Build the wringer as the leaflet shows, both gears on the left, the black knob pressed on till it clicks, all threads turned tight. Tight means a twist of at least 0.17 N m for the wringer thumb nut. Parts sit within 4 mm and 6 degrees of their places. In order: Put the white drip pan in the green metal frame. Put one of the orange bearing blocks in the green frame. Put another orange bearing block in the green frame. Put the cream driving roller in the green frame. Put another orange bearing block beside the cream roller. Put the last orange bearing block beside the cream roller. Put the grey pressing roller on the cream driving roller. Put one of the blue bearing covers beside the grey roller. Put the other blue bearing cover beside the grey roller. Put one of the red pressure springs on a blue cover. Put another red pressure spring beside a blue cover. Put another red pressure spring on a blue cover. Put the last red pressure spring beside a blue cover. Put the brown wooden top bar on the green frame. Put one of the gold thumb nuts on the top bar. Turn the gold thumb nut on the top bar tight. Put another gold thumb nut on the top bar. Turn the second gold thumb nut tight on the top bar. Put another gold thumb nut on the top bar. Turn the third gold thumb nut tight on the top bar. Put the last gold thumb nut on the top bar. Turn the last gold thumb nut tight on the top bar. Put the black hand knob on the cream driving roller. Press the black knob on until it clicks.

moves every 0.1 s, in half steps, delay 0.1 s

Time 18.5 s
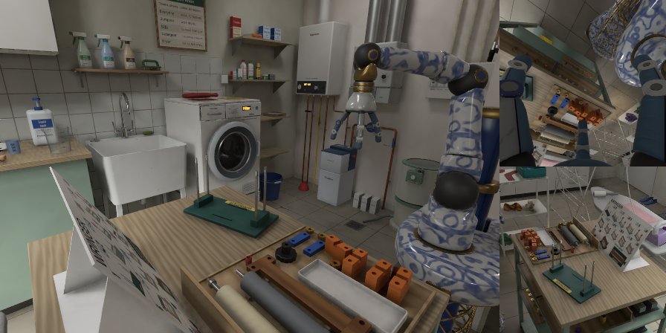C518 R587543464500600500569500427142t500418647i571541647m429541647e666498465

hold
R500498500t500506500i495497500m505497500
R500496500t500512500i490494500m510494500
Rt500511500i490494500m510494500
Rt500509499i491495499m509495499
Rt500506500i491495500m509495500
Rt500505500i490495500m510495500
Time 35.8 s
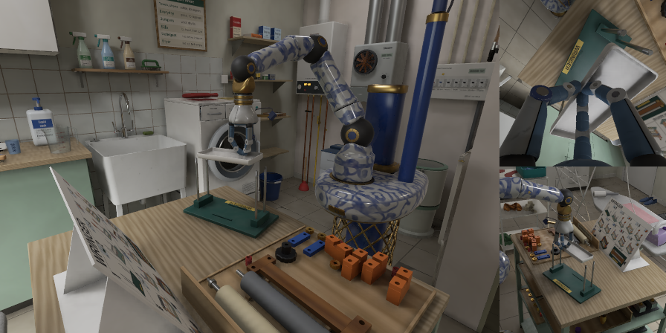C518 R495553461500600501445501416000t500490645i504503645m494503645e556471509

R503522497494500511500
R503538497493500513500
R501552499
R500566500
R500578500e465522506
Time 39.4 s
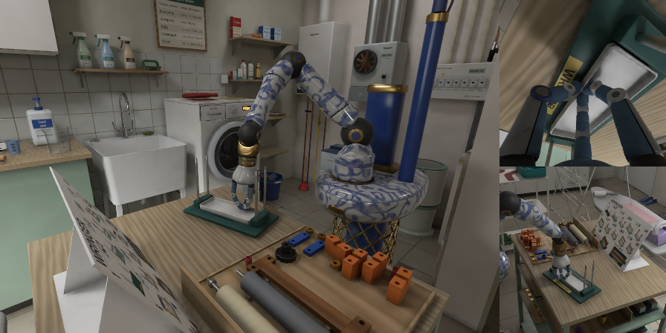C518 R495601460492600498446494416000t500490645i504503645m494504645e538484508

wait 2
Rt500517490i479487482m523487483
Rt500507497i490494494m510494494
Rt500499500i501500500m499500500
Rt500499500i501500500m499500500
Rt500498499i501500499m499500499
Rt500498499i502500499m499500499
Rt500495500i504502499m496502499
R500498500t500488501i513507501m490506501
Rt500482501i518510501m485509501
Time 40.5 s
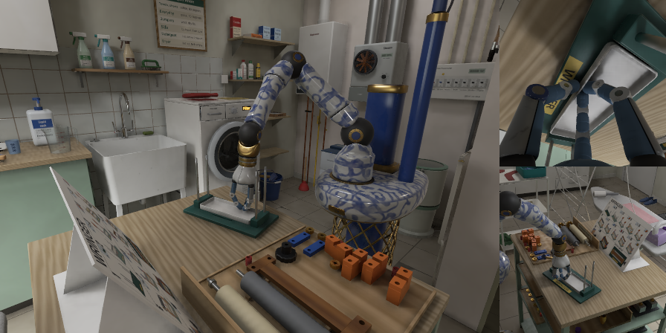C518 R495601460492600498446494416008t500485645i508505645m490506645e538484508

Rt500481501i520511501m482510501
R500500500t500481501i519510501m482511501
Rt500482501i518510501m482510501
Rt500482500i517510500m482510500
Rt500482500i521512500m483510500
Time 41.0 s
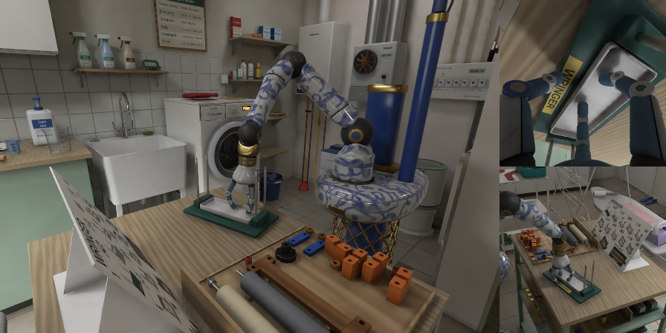C518 R495601460492600498446494416071t500453647i536521647m463521647e538484508

Rt500488500i520511499m487507500
Rt500495500i516509499
Ri510506498
Ri499500500
Ri494497501
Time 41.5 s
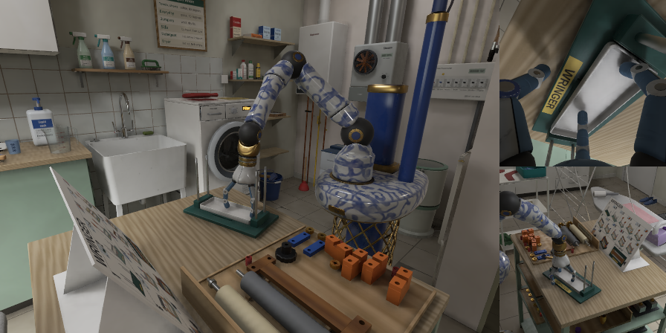C518 R495601460492600498446494416104t500443647i557533646m451528647e538484508

R500498500i493496501
R500496500
R500488500
R500474500
R503456497
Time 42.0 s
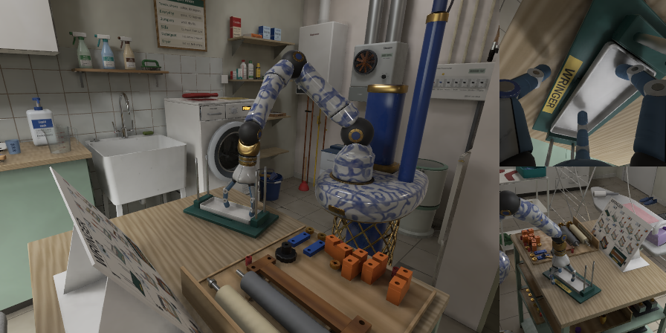C518 R495599460492600498446494416098t500443647i550529646m451528647e540483508

R506442494
R509424492501504499500
R510408490500504497500e547466502
R512394486499504499500e554464504
R513382485499506499500e561460497
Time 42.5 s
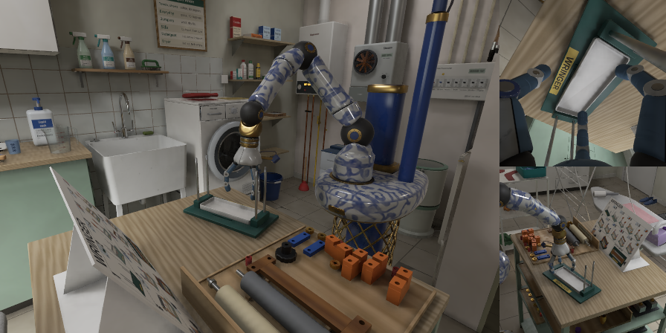C518 R497579458492600498444494418098t500443647i550529646m451528647e552474508

R523380475500508497500e563460484
R533386462500512497500e563462473
R554416440500520497500e555468459
R574454418499526496500
R584486405499530496500
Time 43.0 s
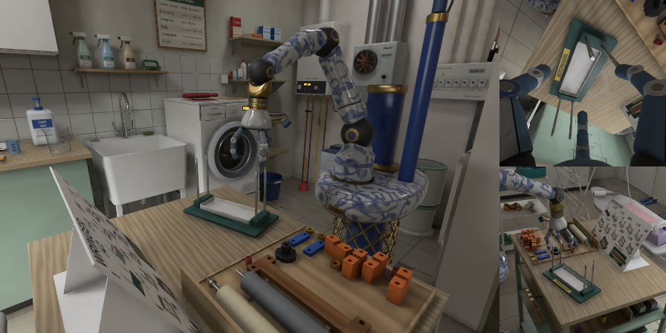C518 R507553447493600499434494425098t500443647i550529646m451528647e568464499

R588506404500532494500
R584532408500532494500e490500457
R578554414499530496500e467510463
R574568418497528494500
R572572419497526497500
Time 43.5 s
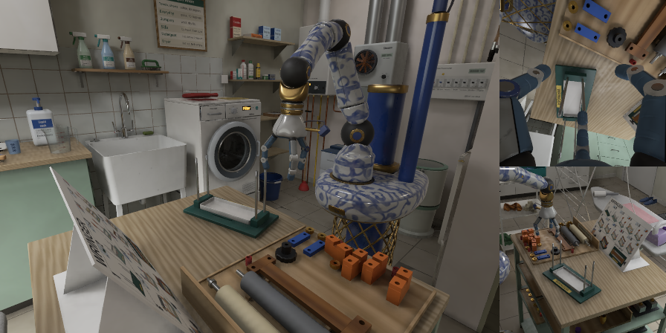C518 R528560423496600500415496447098t500443647i550529646m451528647e565464486

R574574418497526497500
R574574418499526496500
R569572422500526497500e459536423
R565566429499524499500e469536422
R558558439499520499500e482532429
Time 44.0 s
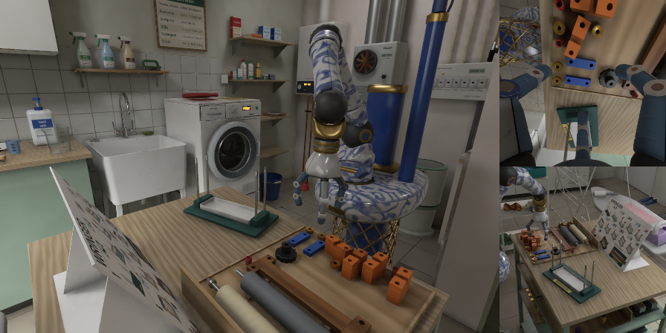C518 R547579401498600501405498469098t500443647i550529646m451528647e555473466

R548548449499518499500
R536538460499514499500
R527528471499510499500
R516514482
hold
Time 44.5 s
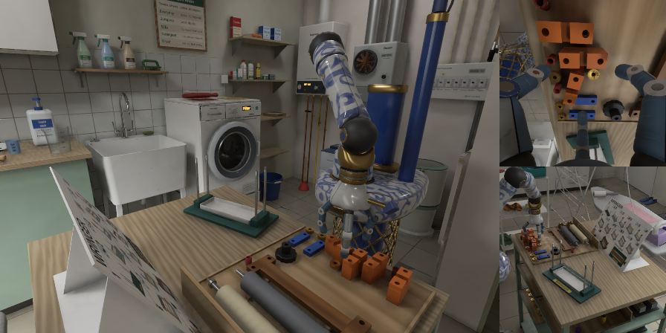C518 R557589390499600501402499482098t500443647i550529646m451528647e554478454

R500500500
hold
hold
R500510500
R499522501500502500500
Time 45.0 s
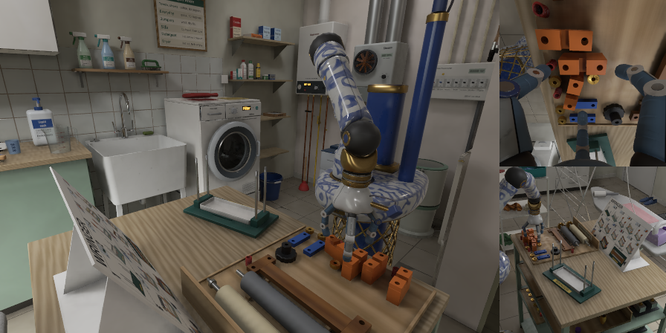C518 R558590389499600500402499482098t500443647i550529646m451528647e553479453

R499528501
R500528500
R500524500
R500518500
R499510501
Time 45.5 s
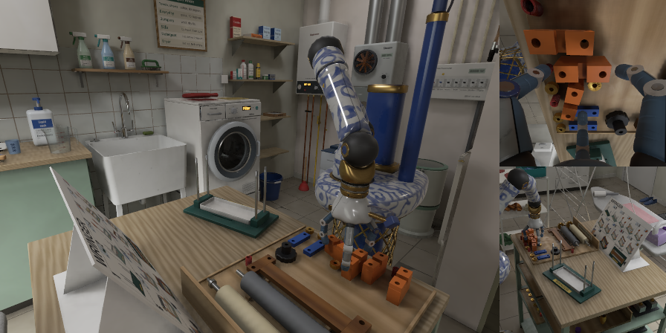C518 R557597389499600500401500483098t500443647i550529646m451528647e552481450

hold
hold
Rt500505500i496497500
Rt500514500i488493500
hold
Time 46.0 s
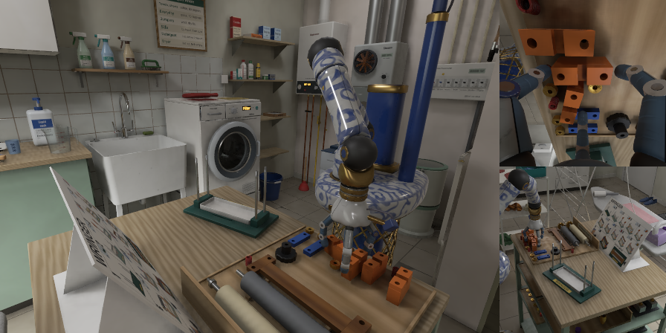C518 R557598390499600500401499483092t500448647i546526646m451528647e552482450

hold
Rt500510499i491494500
R500500500t500514498i488490499
Rt500517497i486487499
Rt500519496i486484497
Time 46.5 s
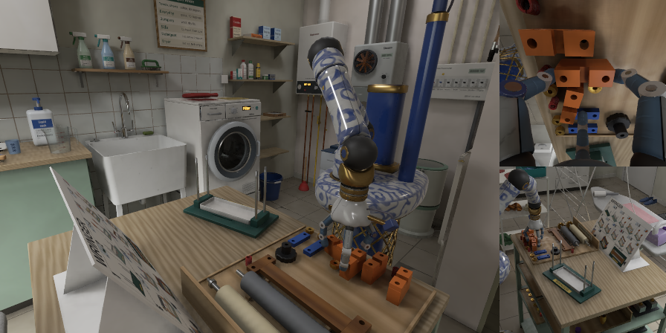C518 R557597390499600500402499483084t500456647i541528647m451528647e552482450

Rt500519496i488480497
Rt500519496i489477497
hold
hold
R500482500
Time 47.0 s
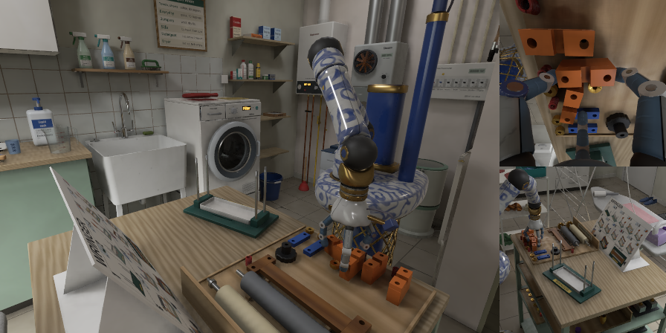C518 R557597390499600500401499483085t500458647i544527648m451528647e552482450

R500460500e504484521
R499438501e508478531
R494426506
R478422521500496500500
R460424542500492500500
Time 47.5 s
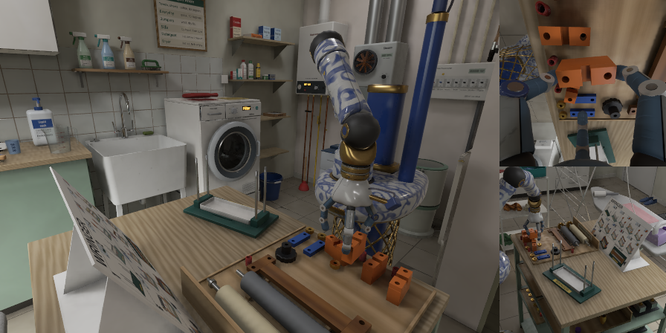C518 R555581391499600500402499482085t500458647i546526648m451528647e555475460

R441428560500490500500
R429432568501490499500e517468578
R425438572501490499500e517476572
R421442576501488499500e524478566
R422444578500488500500e526480556
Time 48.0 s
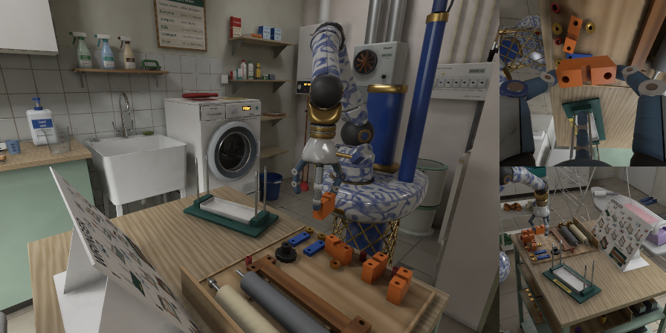C518 R537564410500600500404500472085t500458647i546526648m451528647e562466479

R419446578501488501500e524484549
R419448578501488501500e519490540
R419450578503488500500
R425454575501488499500
R428460569500490500500
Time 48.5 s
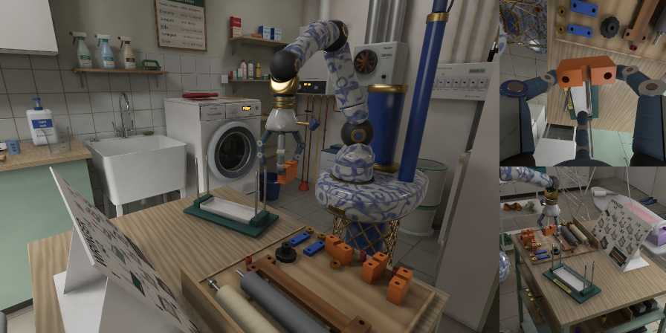C518 R515549432500600500408500460085t500458647i546526648m451528647e566464490

R435472562501492501500
R444488554501492501500
R457502542501492501500e478512521
R468512530
R483508517
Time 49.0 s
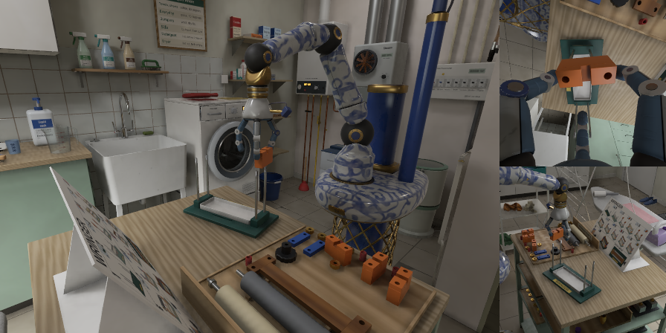C518 R503547444500600500411500455085t500458647i546526648m451528647e562466496

R496502504
hold
hold
R500500500
R503502503500504500500
R507506504500510503500
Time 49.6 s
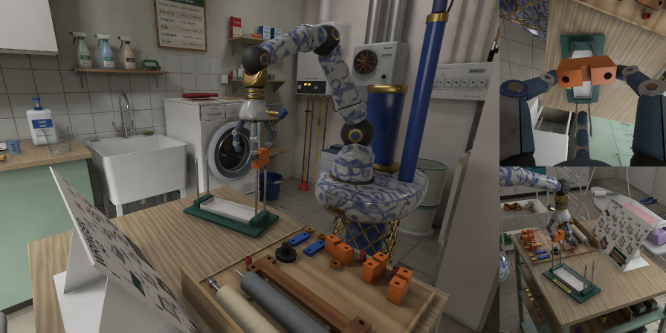C518 R503548444500600500411500455085t500458647i546526648m451528647e563466496

R508506506499512504500
R507508504500510503500
R503508503
R500510500
R500510500
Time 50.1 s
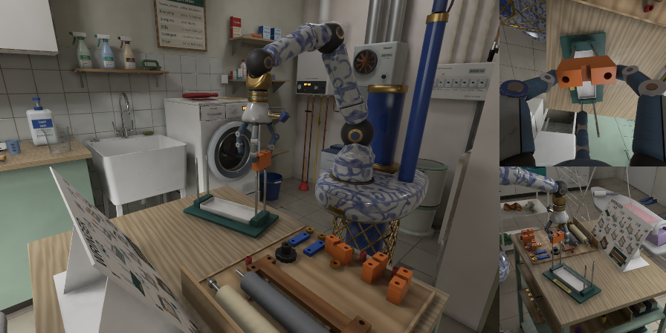C518 R504550445497600501407498462085t500458647i546526648m451528647e565465495

R500510500
R500508500
hold
R500500500499500501500
hold
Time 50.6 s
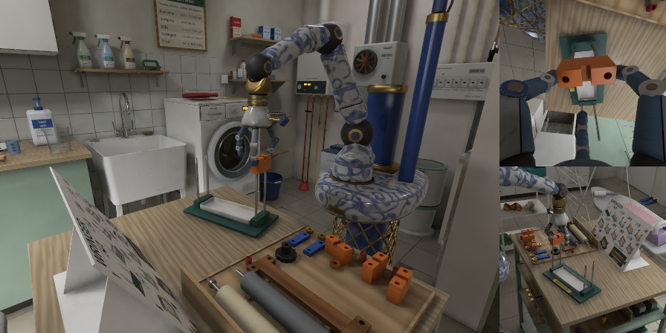C518 R504552446497600501407498462085t500458647i546526648m451528647e565465495

hold
R500502500
R500518500
R500538500499500499500
R499556501496500493500
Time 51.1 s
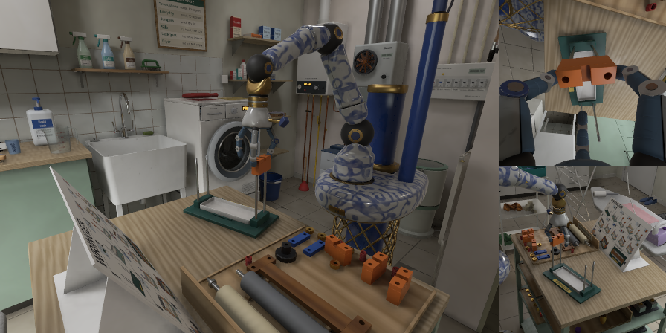C518 R504555445497600500407497462085t500458647i546526648m451528647e563466496

R499568501492500489500e447528523
R497576503488500484500
R497576503483500480500
R497576503482498478500
R497574503483498480500
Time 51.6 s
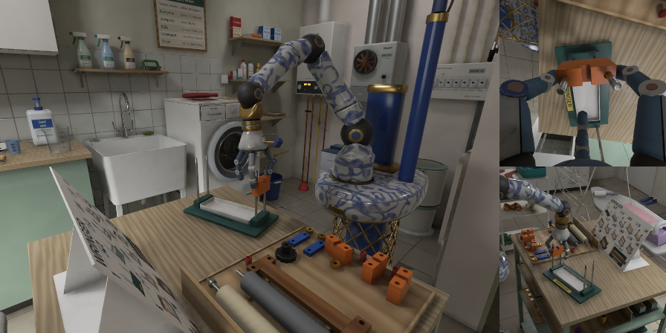C518 R504577446513598488408508461085t500458647i546526648m451528647e546476503

R499568501490500487500
R500560500494500494500e463536511
R500544500e476526507
R500528500e486514503
R501512499e494506500
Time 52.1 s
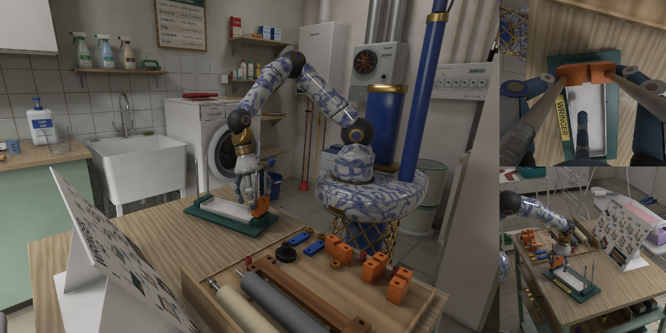C518 R504590446520597483409512461085t500458647i546526648m451528647e537485506

hold
hold
R500500500
Rt500499500i485488498
Ri496495500
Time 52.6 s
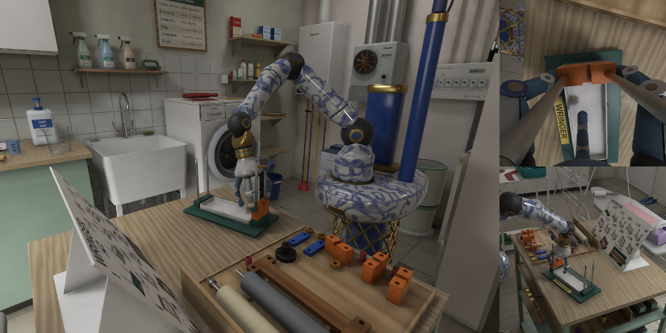C518 R504591446519597483409511461085t500457647i546526648m451528647e537485506

Ri501500500
R501498501t500501500i503501500m499501500
R501496501t500501500i503501500m498501500
R500484500t500499500i503501500m497502500
R500470500t500493500i505502500m494503500
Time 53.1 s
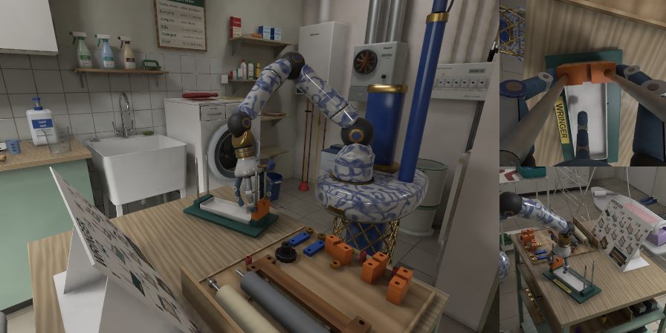C518 R504590446519597483409511461090t500455647i548528648m449529647e537485506

R501454499t500485499i506503499m495503500
R506442494501500501500t500488500m498502500
R519428485t500494500i501501499m501500500
R534420475503500503500i499500499m503499499e550458488
R546410467504498504500i497499500m504498500
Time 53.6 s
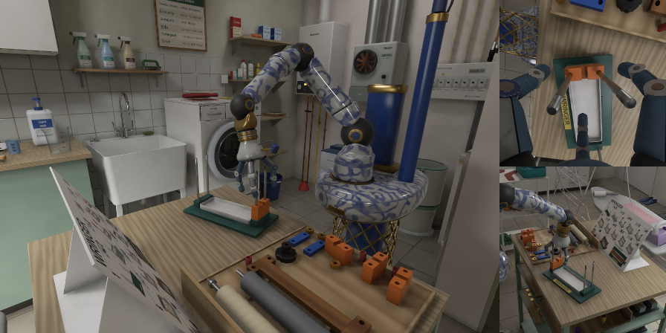C518 R508573443517597484408510461104t500443647i553530647m446531647e547476504

R552404461504498504500i497498500m504498500
R562408452504498504500m503498500
R569430448506498506500i498499500
R575488445506500506500e543476464
R579544441506500506500e511492465
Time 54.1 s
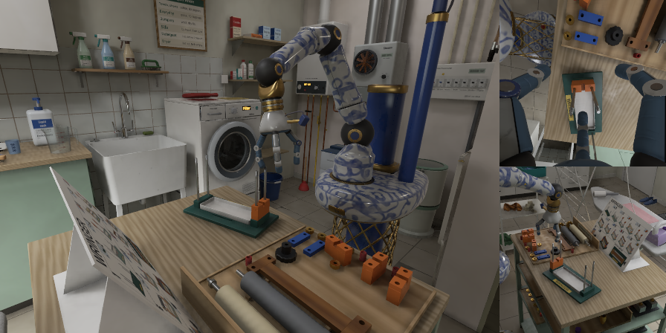C518 R524555430511599489408506461099t500443647i550529647m450529647e565464495

R580570439506498506500e492500460
R580572439507498507500e484506452
R582572441507498507500
R579572441506498506500
R573568443504498507500
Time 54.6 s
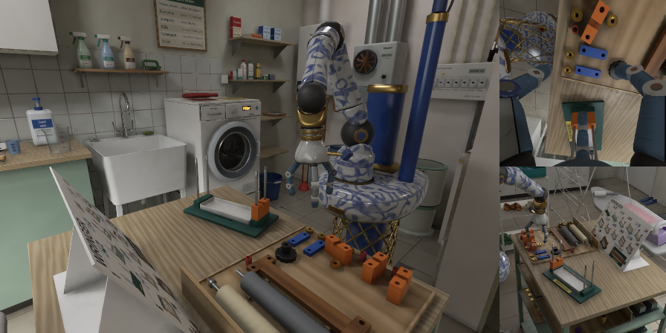C518 R545575414505600496409503459099t500443647i550529647m450529647e561466480

R567560449504498507500
R559550457503500506500
R549542464501500504500e488522445
R537534472503498503500
R527524479
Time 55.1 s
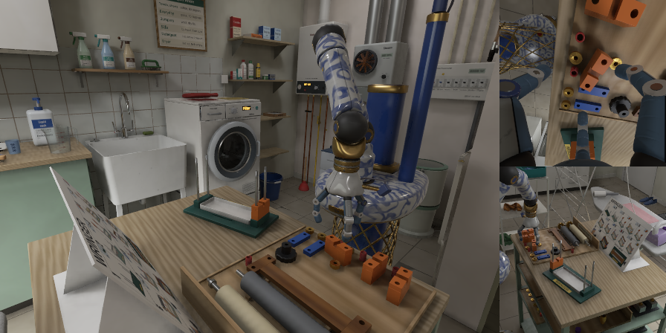C518 R560588403500600500409500458099t500443647i550529647m450529647e557472464

R517512489
R506502497499500501500
hold
hold
R499514501
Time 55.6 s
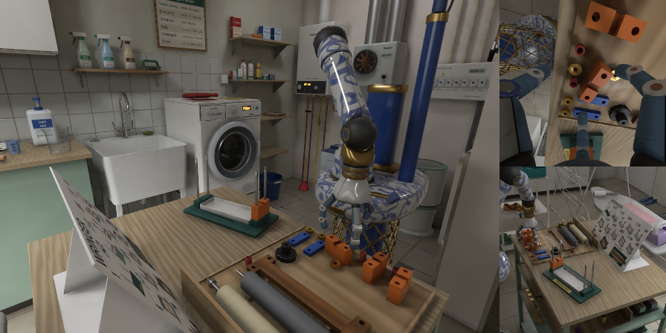C518 R562590401499600500409499458099t500443647i550529647m450529647e558473461

R499526501
R499528499
R500524500
R500522500
R500516500
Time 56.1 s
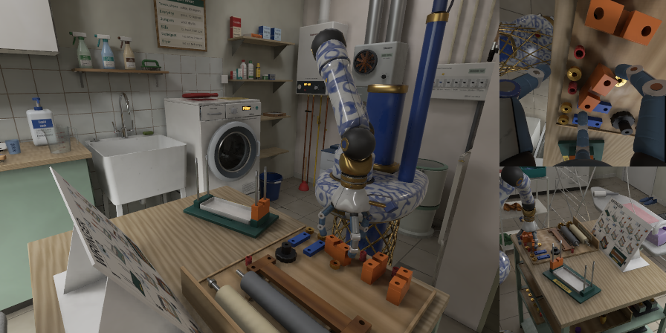C518 R561596401500600500409499458099t500443647i550529647m450529647e555476457

R500510500
hold
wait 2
Ri488493500m512493500
hold
hold
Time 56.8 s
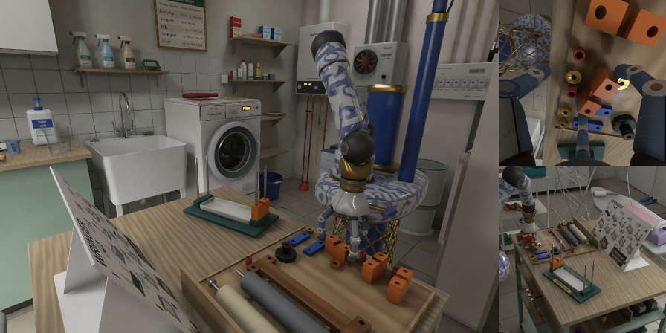C518 R561598401499600500409499458088t500443647i543524647m457524647e555476457

Ri492496499m507496500
Ri488495498m511496499
Ri484495497m515495498
Ri481495497m519495498
Ri479497496m521496496
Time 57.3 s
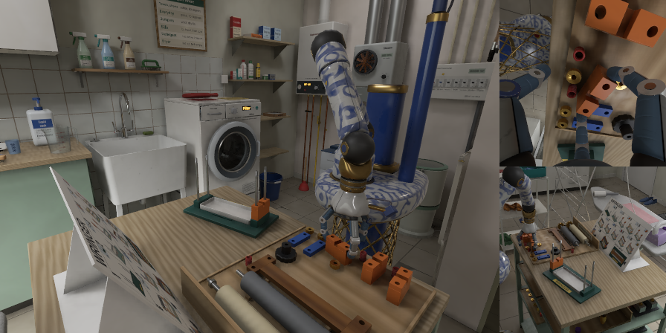C518 R561598401499600500409499458084t500443647i541521646m458521647e555476457

Ri478499496m523498496
Ri477501496m524501496
hold
hold
R494480503500498500500
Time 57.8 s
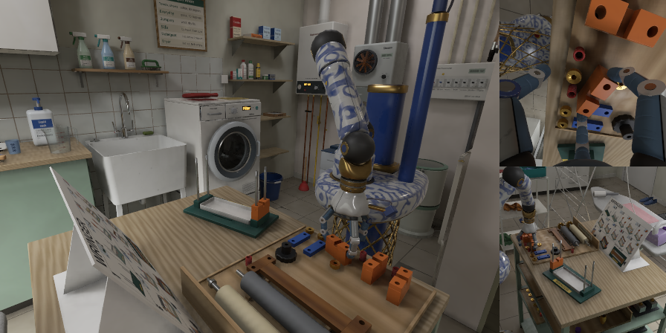C518 R561598401499600500409499458085t500443647i541523647m459523647e555476457

R486462508501494499500
R470450521500484500500
R454444533500474500500e497478564
R438432543500466500500e498478576
R428424550501460499500
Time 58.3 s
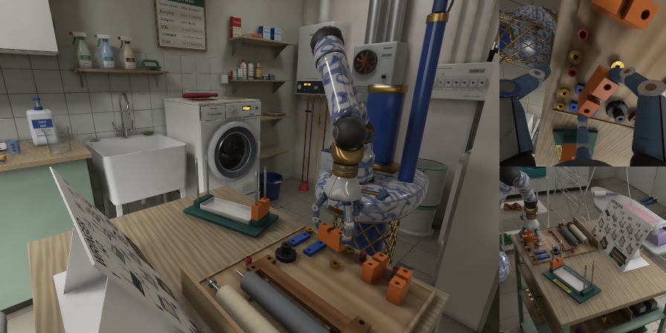C518 R554586407500600500416500445085t500443647i541524647m459524647e556470471

R423418552503458500500
R420414555501456501500
R418412556500454500500e517488570
R418412556501454499500
R415412556503454500500
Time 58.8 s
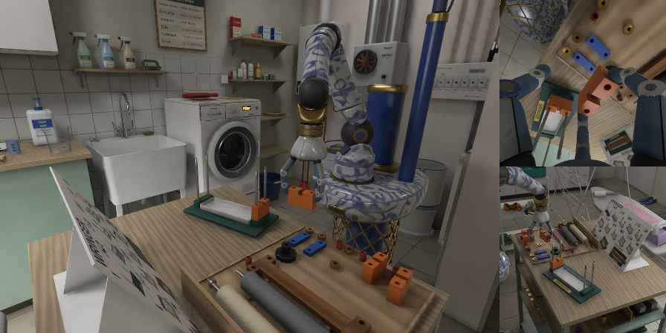C518 R533564421500600500445500417085t500443647i541524647m459524647e561466491

R415414556503452500500
R411426560500450500500e476518550
R404442565500448500500e459528550
R395468570501444501500e445538547
R391492571501440501500e438548543
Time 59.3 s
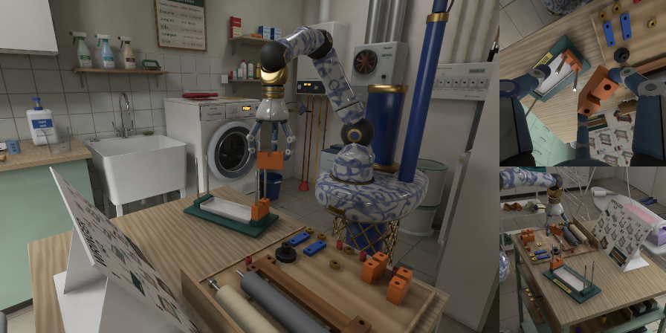C518 R510544438500600501488501401085t500443647i541524647m459524647e554471504

R390504573501438501500e437554538
R388506574501438501500e440558533
R388506574501440501500e442558523
R387506576501440501500e442560514
R393506570501440501500e446558505
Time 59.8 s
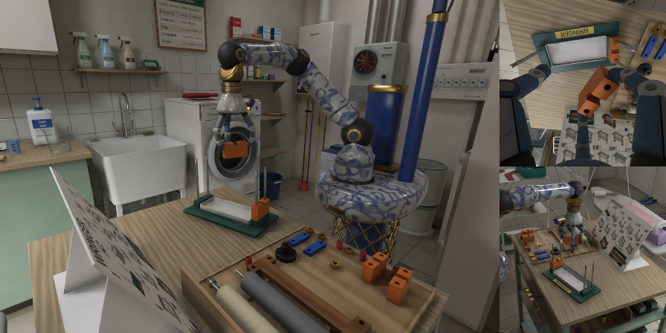C518 R477544460501600501549500413085t500443647i541524647m459524647e538487513

R398508567501444501500e449556493
R411510558501452501500e455550485
R424512548503458503500e464544479
R440514538503466503500
R456516529501476501500
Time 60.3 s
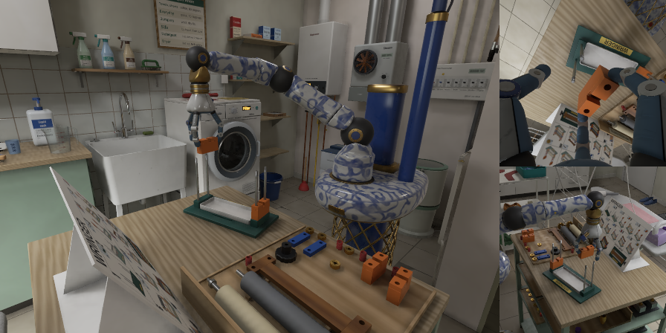C518 R457546474501600501579500439085t500443647i541524647m459524647e527500509

R476510515501488501500
hold
hold
hold
R499502499
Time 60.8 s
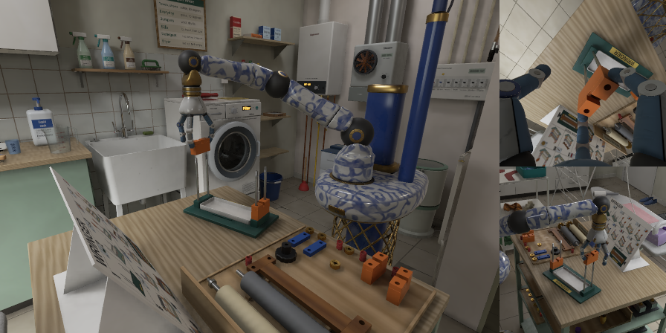C518 R453547477500600502584501445085t500443647i541524647m459524647e525502508

R501504499501500504500
R504506496
R504508496501500504500
R501510499
R500510500
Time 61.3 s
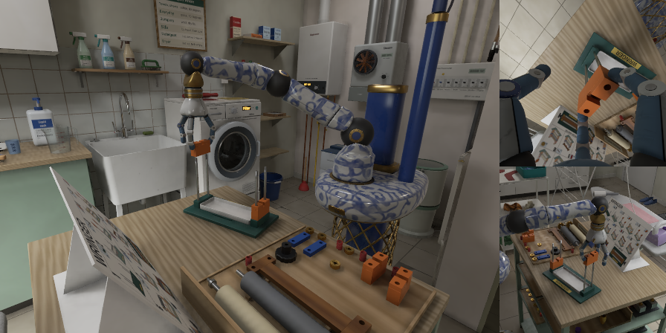C518 R453549476497600503584504445085t500443647i541524647m459524647e526501510

R500510500499500501500
R500510500
R501510501
R500506500
hold
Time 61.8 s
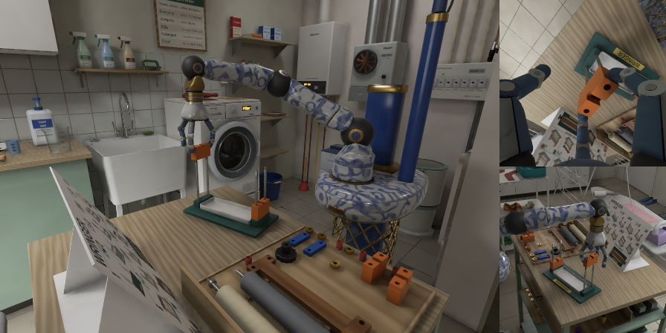C518 R453552477496600503584504445086t500443647i541524647m459524647e527501512

hold
hold
R501518501
R500540500499500499500
R499558501496500493500
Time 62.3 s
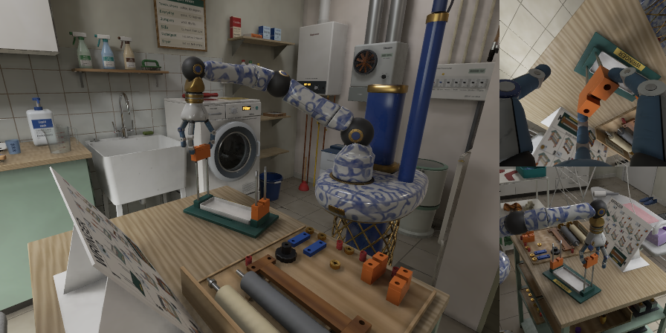C518 R453555477497600503584504445086t500443647i541524647m459524647e526502513

R499568501493500487500e480544508
R497576503489500483500e473556504
R496578501486500480500e472564497
R496578501485500478500
R496576501485500478500
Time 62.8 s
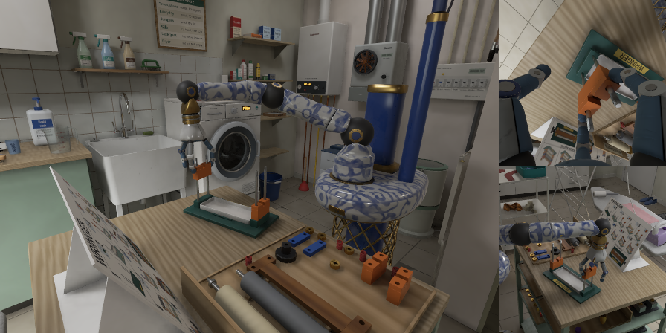C518 R453574477511599493583487446086t500443647i541525647m459525647e519517512

R497568503492500486500
R499558501497500494500
R500544500
R500528500
R500514500
